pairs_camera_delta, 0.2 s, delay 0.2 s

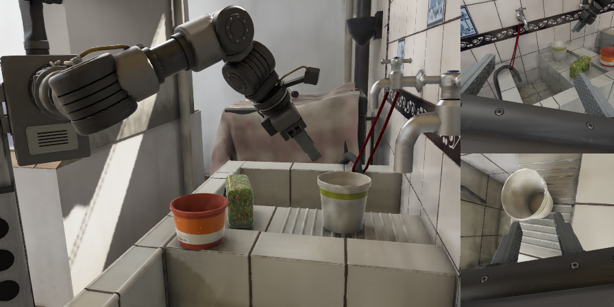R 160 -12 782, 61 67 42, 8 47 -88, 45. L -207 -270 1326, 79 18 -59, -58 54 -61, 110. Camera 636, -4 -97 -22

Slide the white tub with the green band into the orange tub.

R: position x=+47 y=+38 z=+17 rotation rx=-0.5 ry=+8.1 rz=+11.1 | L: position x=+0 y=+0 z=+0 rotation rx=+0.0 ry=+0.1 rz=+0.0
